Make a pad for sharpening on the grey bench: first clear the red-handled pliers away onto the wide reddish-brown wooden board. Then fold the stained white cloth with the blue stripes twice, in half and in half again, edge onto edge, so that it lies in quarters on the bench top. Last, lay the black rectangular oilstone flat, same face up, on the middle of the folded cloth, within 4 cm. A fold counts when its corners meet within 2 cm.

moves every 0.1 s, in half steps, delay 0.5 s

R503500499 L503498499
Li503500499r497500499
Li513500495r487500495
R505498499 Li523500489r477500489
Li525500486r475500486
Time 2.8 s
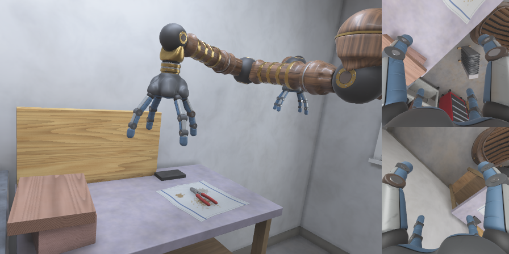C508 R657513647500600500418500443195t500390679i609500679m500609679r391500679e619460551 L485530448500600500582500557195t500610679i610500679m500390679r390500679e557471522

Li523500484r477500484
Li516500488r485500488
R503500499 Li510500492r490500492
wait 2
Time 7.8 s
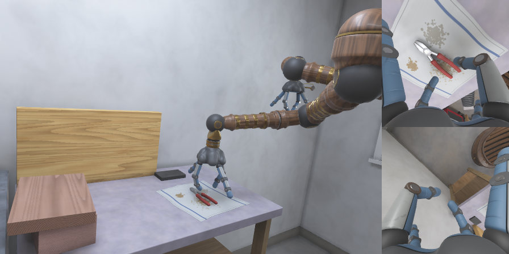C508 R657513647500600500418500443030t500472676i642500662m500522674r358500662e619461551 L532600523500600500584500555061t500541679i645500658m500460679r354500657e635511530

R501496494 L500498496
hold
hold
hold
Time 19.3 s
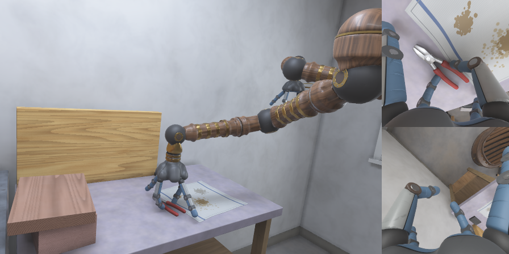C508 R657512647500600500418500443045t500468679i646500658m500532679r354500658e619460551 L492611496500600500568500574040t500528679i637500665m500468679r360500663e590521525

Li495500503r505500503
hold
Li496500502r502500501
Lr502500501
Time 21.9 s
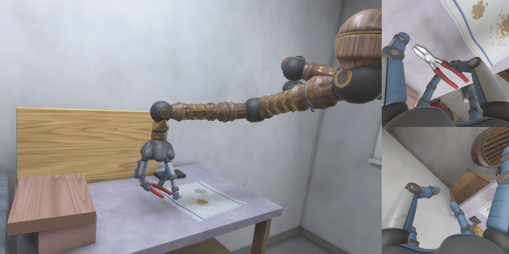C508 R658512647500600500418500443045t500468679i646500658m500532679r354500658e619460551 L477589485500600499568500573040t500528679i616500677m500468679r384500677e574510524

L420438438
L417444436
L413456434
L412474433e422474402
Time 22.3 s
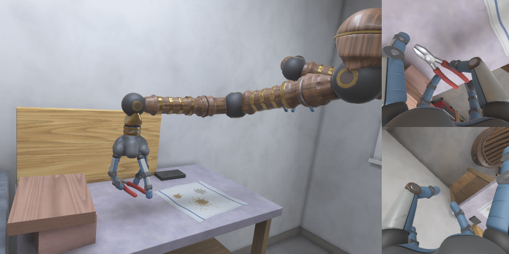C508 R657512646500600500418500443045t500468679i646500658m500532679r354500658e619460551 L453583469501600500568500574040t500528679i616500677m500468679r384500677e551506512

L413486434e429474395
L426498444
L443506455
L459514467
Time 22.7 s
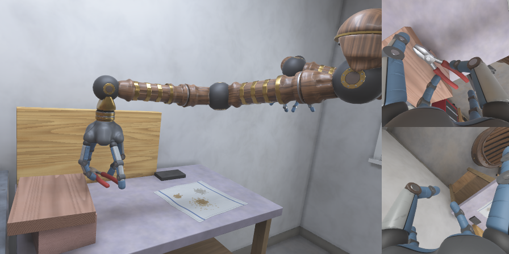C508 R657512647500600500418500443045t500468679i646500658m500532679r354500658e619460551 L434571455501600499568500574040t500528679i616500677m500468679r384500677e532499498

L467518477
L477524484
L485524487
L492514493
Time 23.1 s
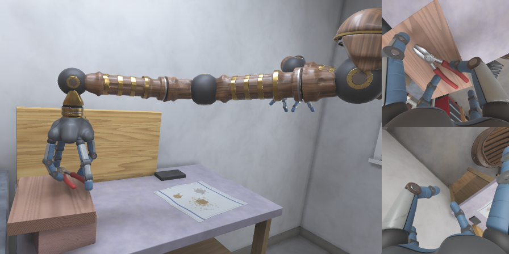C508 R657512646500600500418500443045t500468679i646500658m500532679r354500658e619460551 L415570442502600499568500574040t500528679i616500677m500468679r384500677e515494475

L499504497
hold
hold
hold
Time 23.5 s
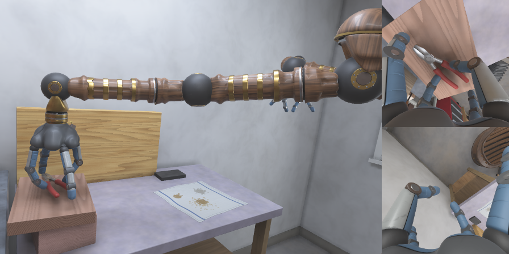C508 R657512647500600500418500443045t500468679i646500658m500532679r354500658e619460552 L408574437501600499568500574040t500528679i616500677m500468679r384500677e509495460

hold
hold
hold
L507494500
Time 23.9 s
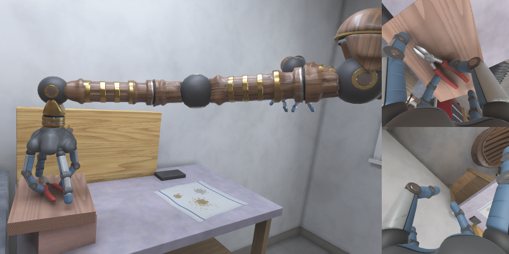C508 R657512646500600500418500443045t500468679i646500658m500532679r354500658e619460552 L406577436500600500568500574040t500528679i616500677m500468679r384500677e508496456

hold
hold
L507494500
hold
hold
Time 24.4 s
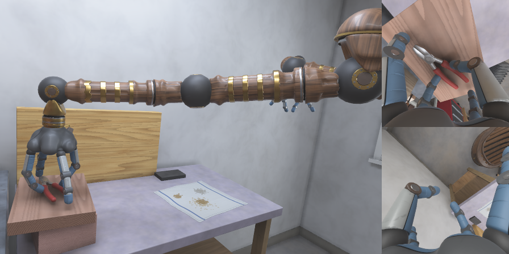C508 R657512646500600500418500443045t500468679i646500658m500532679r354500658e619460551 L406577436500600500568500574040t500528679i616500677m500468679r384500677e508496457

L504496500
Le497512482
Le499522481
Le500526479
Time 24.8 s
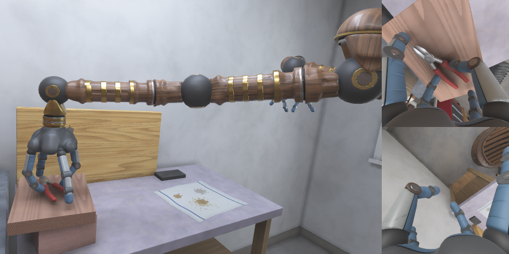C508 R657512647500600500418500443045t500468679i646500658m500532679r354500658e619460552 L406577436500600500568500574040t500528679i616500677m500468679r384500677e509496457

Le500526477
Le498522476
Le498520476
Le499518474
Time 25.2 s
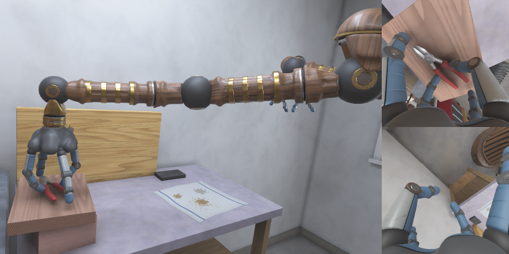C508 R657512646500600500418500443045t500468679i646500658m500532679r354500658e619460552 L406577436500600500568500574040t500528679i616500677m500468679r384500677e509497457

Le499516474
Le497514473
Le497514473
Le497512473
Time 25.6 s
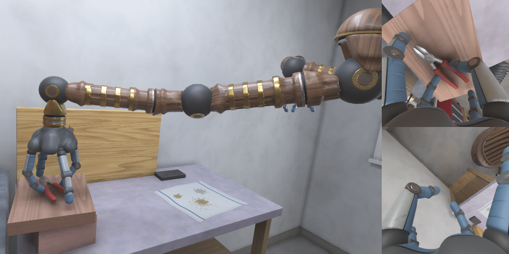C508 R657512646500600500418500443045t500468679i646500658m500532679r354500658e619460552 L406577436500600499568500574040t500528679i616500677m500468679r384500677e510503455

Le497508473
Le497506473
Le496506470
Le496504470
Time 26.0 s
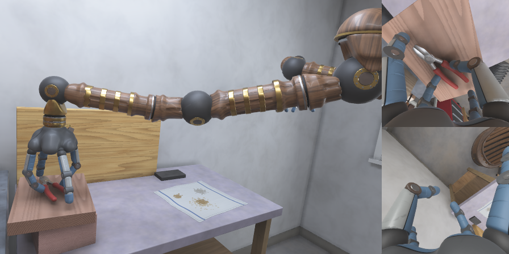C508 R657512646500600500418500443045t500468679i646500658m500532679r354500658e619460552 L406577436500600499568500574040t500528679i616500677m500468679r384500677e510508452

Le497502473
Le495500472
Le495498472
Le495498472
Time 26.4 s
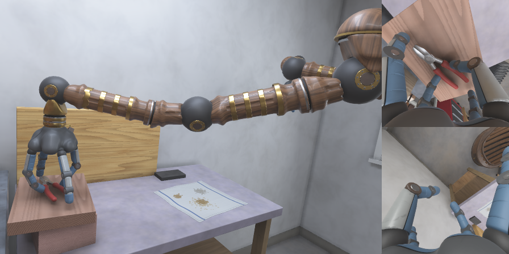C508 R657512646500600500418500443045t500468679i646500658m500532679r354500658e619460552 L406577436500600499568501574040t500528679i616500677m500468679r384500677e511512447

Le494496474
Le496494475
Le496492475
Le494490474
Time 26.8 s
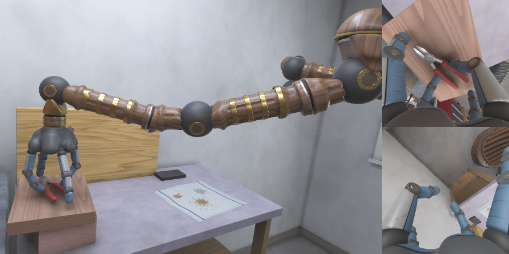C508 R657512646500600500418500443045t500468679i646500658m500532679r354500658e619460552 L406577436500600499568501574040t500528679i616500677m500468679r384500677e511516442

hold
hold
hold
L504496500502500501500
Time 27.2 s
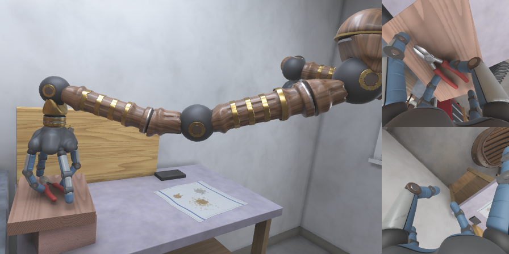C508 R657512646500600500418500443045t500468679i646500658m500532679r354500658e619461552 L406577436500600499568501574040t500528679i616500677m500468679r384500677e511518437

L504500500
L505502499
L505504499
L504504500
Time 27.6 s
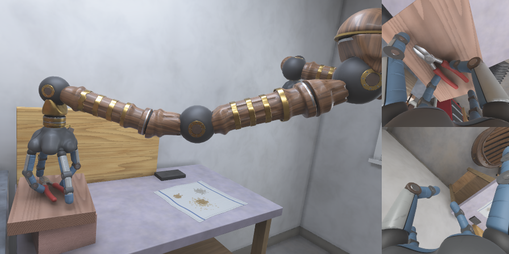C508 R657512646500600500418500443045t500468679i646500658m500532679r354500658e619460552 L406577436500600499568500574040t500528679i616500677m500468679r384500677e511518433

L504504500
L504502500
L505496499
hold
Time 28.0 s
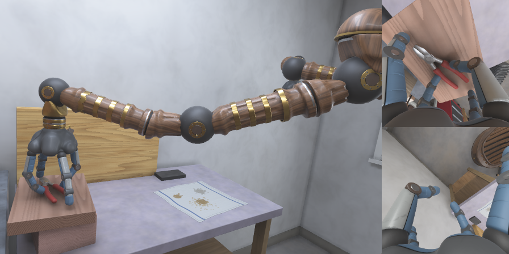C508 R657512646500600500418500443045t500468679i646500658m500532679r354500658e619461552 L406578436500600500568500574040t500528679i616500677m500468679r384500677e511519433

L504496500
hold
hold
hold
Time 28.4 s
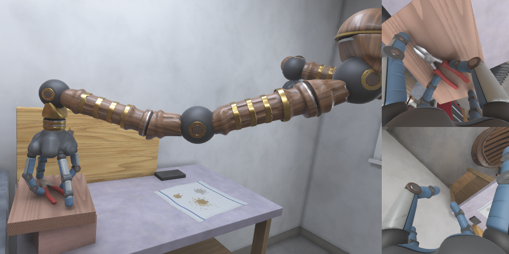C508 R657512646500600500418500443045t500468679i646500658m500532679r354500658e619460552 L406579436500600500568500574040t500528679i616500677m500468679r384500677e511519433

L505494499t500471483m499543474
R502500497 L505490499t500486494m500521491
R486512480500506500500 L507470500t500501500m500501500
R468524463500514500500 L510448503504504500500m500501500
R450536446500522500500 L524438514518522501500m500500499
R441540438500524500500e463528428 L543442522529538503500t500500499m500499499
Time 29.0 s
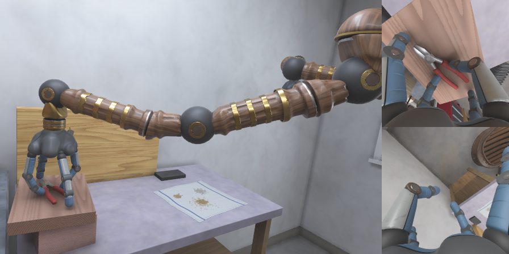C508 R657512646500600500418500443045t500468679i646500658m500532679r354500658e619461552 L406579436500600500568500574040t500528679i616500677m500468679r384500677e511519433

R456530452500518500500 L541468521522534501500t500503500i514500493m500498499r486500493
R478516474500510500500 L529488517510522499500i517500491m500499500r483500491
R489512487497506501500 L525496517504514500500i517500490r483500490
R490512490497504501500 L522494517503512502500t500501500i516500489r484500489
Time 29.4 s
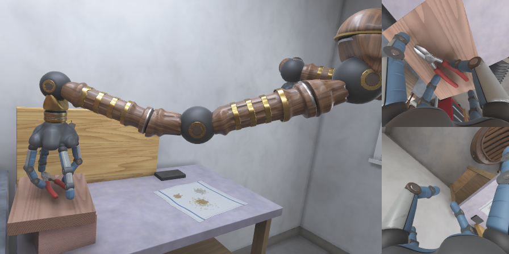C508 R651516641500600500413500450045t500468679i646500658m500532679r354500658e616463547 L407571437500600503570498571042t500530679i616500677m500468680r384500677e511519434

R489510487500504500500 L522496515503512499500i514500489r486500490e506512482
R488508481502506501500 L521494512503512499500i511500491r489500492e503512455
R486506480500506500500 L519494507503512502500e503510435
R488506481500506500500 L525498510506512501500i503500497r498500498e506506434
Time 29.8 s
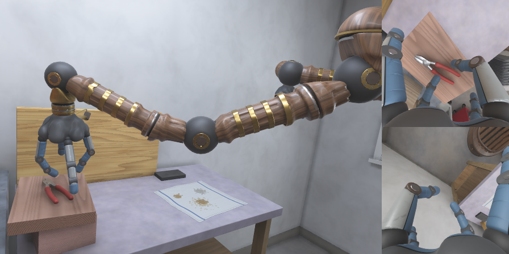C508 R642522632501600500408501461045t500468679i646500658m500532679r354500658e610468535 L414565441501599516584491553046t500532679i628500671m500467679r371500670e514526434

R488510484499506502500 L528500512507512500500e506506453
R485516482499508502500 L531498518506516501500r497500497e507510465
R471524470500512500500 L546498533507524504500i501500500e514518455
R459530455500516500500 L561500542508530502500e520520449
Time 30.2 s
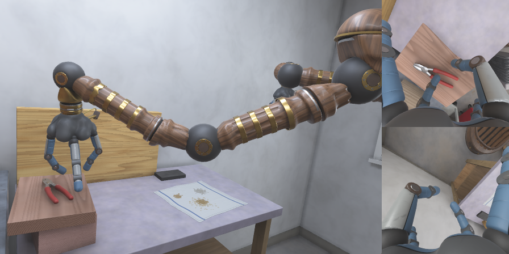C508 R639525629500600500406500465045t500468679i646500658m500532679r354500658e608470531 L418564445501598518589491545046t500533679i644500659m500467679r355500659e516531429

R450534446500520500500 L571500545510534503500e523522456
R440540436500524500500 L582500554511540504500e527526458
R433548429500526500500e489528420 L592502565511546504500e526520450
R429552427500528500500e491528419 L598510570509546505500e520508445
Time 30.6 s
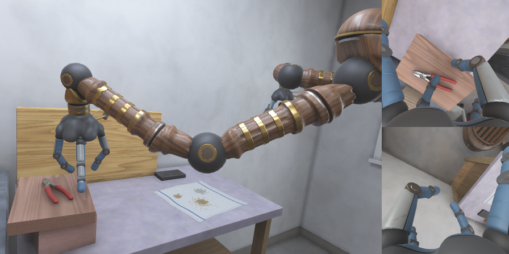C508 R634528625500600500404500471045t500468679i646500658m500532679r354500658e607471527 L424564449501598521594492533046t500533679i645500657m500467679r357500660e518534418

R427550426499528502500e497530422 L597518572502544504500e512494447
R429552427499528502500e500530424 L597526572494542506500e500478452
R429552427499528502500e503526428 L595532571487538506500e487460458
R429552427500526500500e505526431 L593538570484536507500e474444464
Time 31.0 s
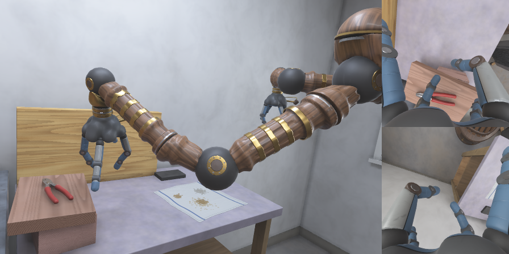C508 R621537612501600500401501487045t500468679i646500658m500532679r354500658e603477513 L441565460504597525600495505046t500533679i646500657m500467679r357500660e525541407

R429552427500526500500e507524435 L594540568484536507500e463430476
R429552427499526502500e509524440 L594542566484536507500e467450504
R429552427499524502500e510522446 L589542563486536508500e478484534
R429552427499524502500e511520449 L575542557487532506500e486504545
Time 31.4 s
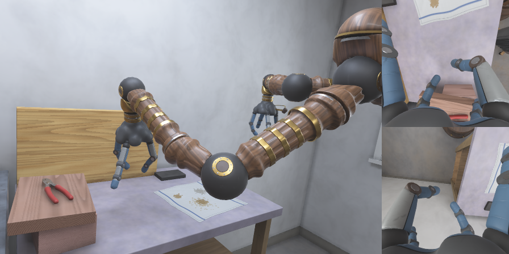C508 R606547598500600500400500507045t500468679i646500658m500532679r354500658e602483494 L460569474506597523597500476046t500533679i646500658m500467679r357500660e528541394

R429552427501526503500e513520454 L564542546490524506500e489508542
R429552427501526503500e512518459 L549544535495512501500
R429552427499526502500 L538544526
R429552427499526502500 L532548521
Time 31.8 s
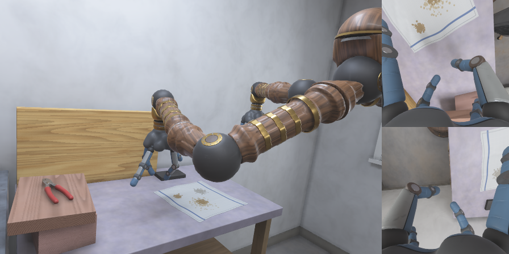C508 R587561580501600500405501530045t500468679i646500658m500532679r354500658e603489479 L483580490503600506585501447046t500533679i646500658m500467679r357500660e522529390

R436554431499524502500e510520478 L528550516
R445550443501522503500e507518488 L523542513
R457546454501516503500e505518496 L517532510
R467544465499508502500 L512518507
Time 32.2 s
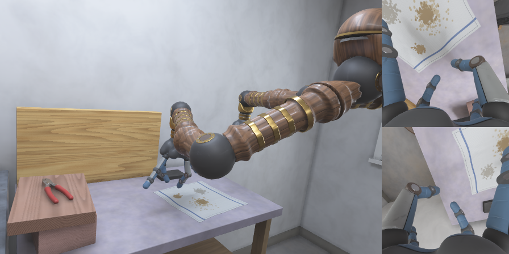C508 R570573564501600500412501548045t500468679i646500658m500532679r354500658e606493468 L495590499500600499576500435046t500533679i646500658m500467679r357500660e520531398

R475546472 L507506504
R479550476
R482550478
R487544483
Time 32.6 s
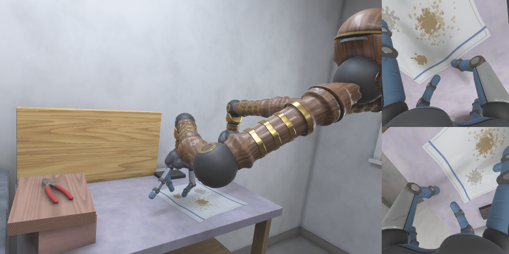C508 R556584552501600500422501562045t500468679i646500658m500532679r354500658e608498462 L500600502500600500576499435046t500533679i646500658m500467679r357500660e523537401

R491532488
R497516494
R499504497
R501500498
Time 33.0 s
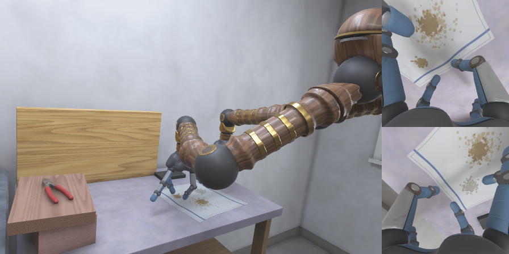C508 R549595545501600500424501565045t500468679i646500658m500532679r354500658e609503462 L501603503500600500576500435046t500533679i646500658m500467679r357500660e524538402

Re499498506
hold
hold
hold
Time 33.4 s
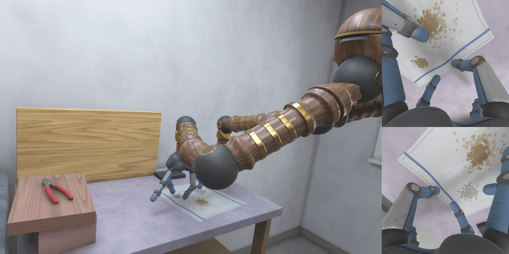C508 R546603542501600500424501565045t500468679i646500658m500532679r354500658e610507463 L501603503500600500576500435046t500533679i646500658m500467679r357500660e524538402

hold
R506498501 L501498498
L500498500
R504498500
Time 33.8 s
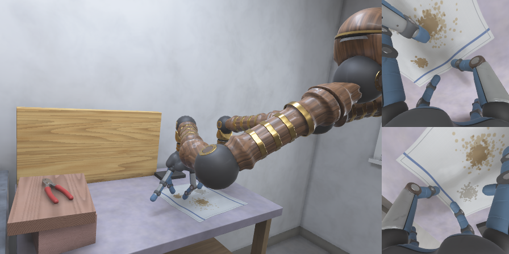C508 R546603542500600500424500565045t500468679i646500658m500532679r354500658e610507463 L501603503500600500576500435046t500533679i646500658m500467679r357500660e524538402

hold
hold
hold
Re506524506
Re512546507
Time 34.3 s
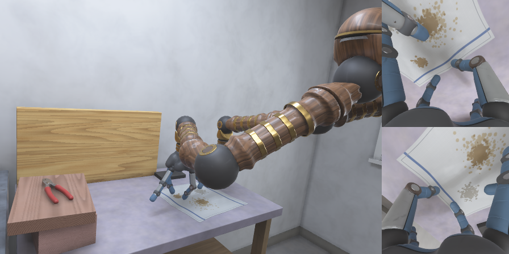C508 R547603543500600500424500565045t500468679i646500658m500532679r354500658e610507463 L501603503500600500576500435046t500533679i646500658m500467679r357500660e524538402

Re516554509
Re516552512
R503498502e516548516
Re517548519
Re519548520
Re518546522
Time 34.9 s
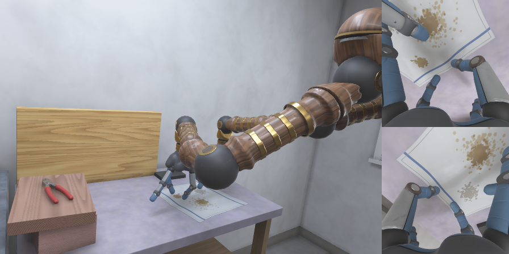C508 R547603543500600500424500565045t500468679i646500658m500532679r354500658e612512463 L501603503500600500576500435046t500533679i646500658m500467679r357500660e524538402

Re512532519
R504500498
hold
hold
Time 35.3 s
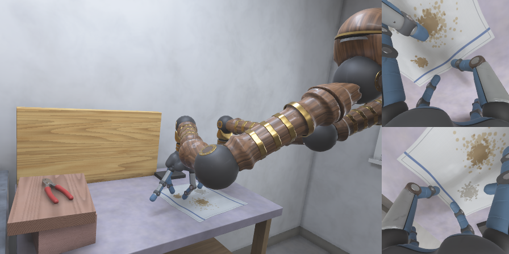C508 R547602543500600500424500565045t500468679i646500658m500532679r354500658e616523465 L501603503500600500576500435046t500533679i646500658m500467679r357500660e524538402

R504512500500498500500 L508512498
R506528501 L514528496
R506530501 L513530498499498502500
R504524500 L507524500
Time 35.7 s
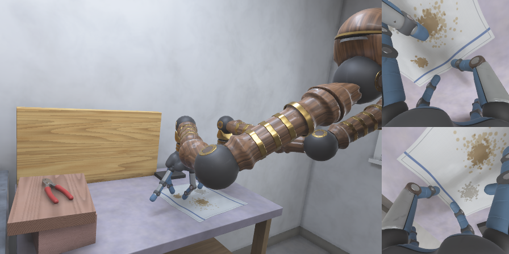C508 R547603543500600500424500565045t500468679i646500658m500532679r354500658e619530467 L501603503500600500576500435046t500533679i646500658m500467679r357500660e524538402

R504522498 L504522498
R503520499 L504520498
R503512499 L503510499
Rt500502500m500497500 L503502499t500497500m500504500r497500498
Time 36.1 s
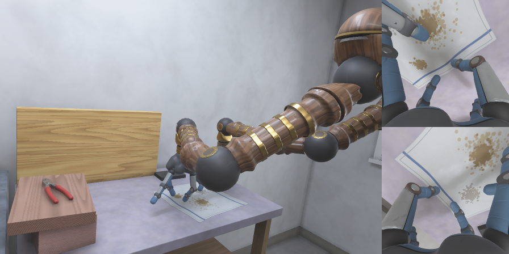C508 R547606543501600500423501564045t500468679i646500658m500532679r354500658e620532468 L502606503500600500576500435046t500533679i646500658m500467679r357500660e525540402

R504502500500498500500t500505500m500495500 L503504499t500495500m500505500
R504504500 L503504499500498500500t500495500m500505500
R504504500500498500500t500504500m500495500 Lt500495500m500505500
R504504500500496500500t500504500m500496500 L503504499500496500500t500495500m500505500
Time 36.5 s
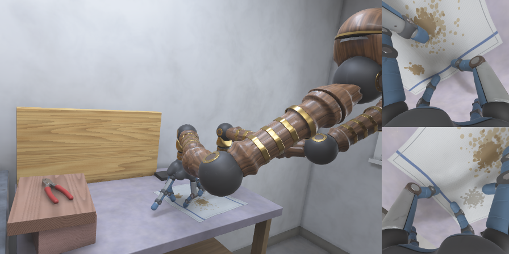C508 R547611543501600500424501564045t500468679i646500658m500532679r354500658e621534469 L502612503500600499577500436046t500533679i646500658m500467679r357500660e527542402

R503504499500496500500t500504501m500496501 Lt500496500m500504500
R503504499500496500500t500504501m500496501 L503504499500496500500t500496500m500504500
R504504500500496500500t500504501m500496501 L502504501500494500500t500496501m500504501e499498502
R504504500500494500500t500505500m500495500 L502504501500494500500
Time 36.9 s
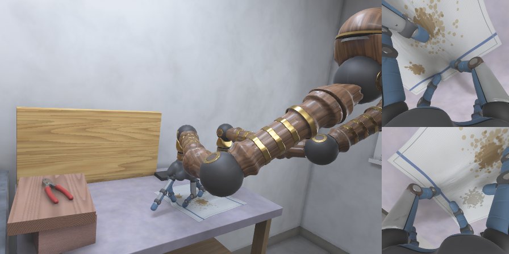C508 R547612543500600500423500564036t500472678i646500658m500528678r354500658e621534469 L503612503500600500577500437037t500528679i646500658m500472679r355500658e527543402

R504504500500494500500t500505500m500495500 L503504499500494500500t500497501m500503501
R504504500500494500500t500505500m500495500 L503504499500494500500t500496500m500504500
R503504499500492500500t500504500m500496500 L503504499500494500500t500496500m500504500
R503504499500492500500t500504500m500496500 L503504499499492502500t500496500m500504500
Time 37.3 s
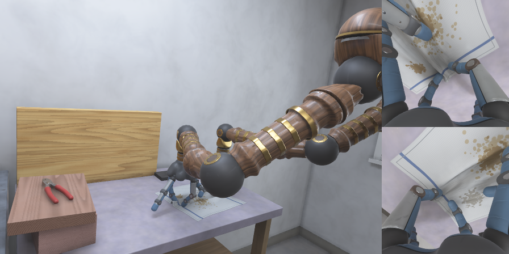C508 R547612543500600500421500562028t500476679i646500658m500524679r354500658e621534469 L503612503500600500579500438026t500523678i646500658m500477678r354500657e527543402

R503504502500490500500t500504500m500496500 L503504499499490502500t500497501m500503501
R503504502500488500500t500503501m500496501 L503504499500488500500t500497501m499503501
R504502500500486500500t500503501m500496501 L503504499500486500500t500497501m499503501
R503504499500486500500t500503501m500496501 L503504499500486500500t500496501m499504501
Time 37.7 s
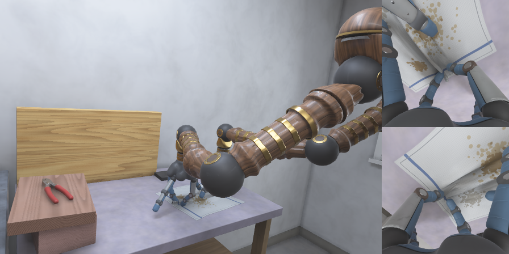C508 R547612543500600500419500558014t500483678i646500658m500517679r354500658e621535469 L502612503500600500582500442015t500517678i646500658m500482678r354500657e527543402

R503504499500492500500t500505500m500495501 Lt500496500m499504500
Rt500506497m501492496 Lt500499500m499501500
Rt500519489i495500505m501474483r505500505 Lt500487492i498500502m499518489r503500503
Rt500530479i492500506m501460467r508500506 L503506499500498500500t500476484i494500505m499533476r507500506
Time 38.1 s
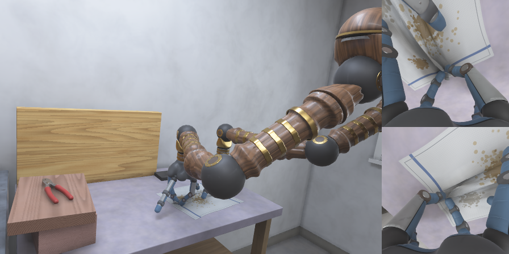C508 R547612543500600500414500552002t500489678i646500658m500511678r354500658e622536470 L503612503500600500586500449004t500511678i646500658m501487678r354500657e528544402

Rt500533475m501455461 Lt500468476i491500508m499543463r508500506
Ri492500506r508500506 Li491500507r508500506
R504504500t500533476i492500506r508500506 L503504499t500469477i492500506r508500506
R504492500i492500505r508500505 L503492499i492500506m499543464r508500505
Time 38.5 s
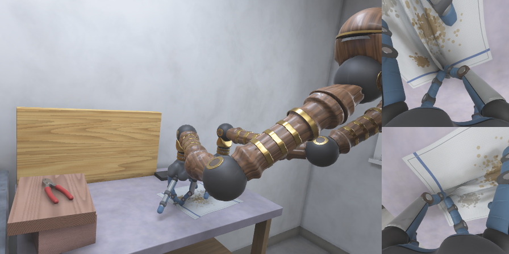C508 R547611543500600500411500546000t500490680i646500658m499509680r354500658e622536470 L503611503500600500589500454000t500509680i646500658m501489680r354500657e529545402

R505478499i492500505r508500505 L503476499i492500505r508500505
R505466499i492500505r508500505e490482494 L503466499i492500505r508500505
R505462499i492500505r508500505 L504462498r508500505
R505466499i491500505r509500505 L504466498i493500504r508500505e487484502
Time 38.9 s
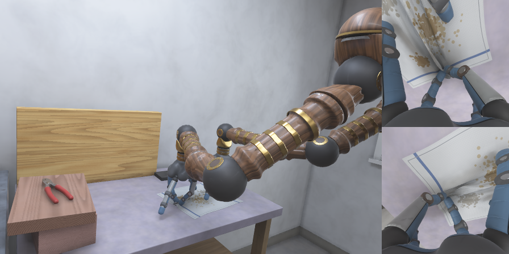C508 R547611543500600500411500546000t500491680i637500664m499509680r363500664e622536470 L503612503500600500589500455000t500508679i638500664m501489679r362500664e529546402

R505472499i491500504r509500504 L503472499i494500503r509500504
R503482499i493500503r507500503 L502482501r508500504
R502492501 L502490501i496500502r506500503
Li496500502
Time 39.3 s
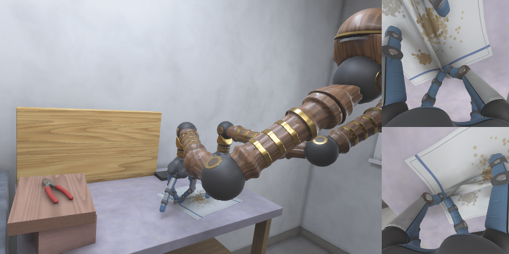C508 R547608543500600500411500546000t500492680i628500670m499509680r372500670e621535468 L502608503500600500589500455000t500508679i628500671m501489679r371500670e528545402

Li496500502
hold
Li498500501
L503500499500502500500i498500500
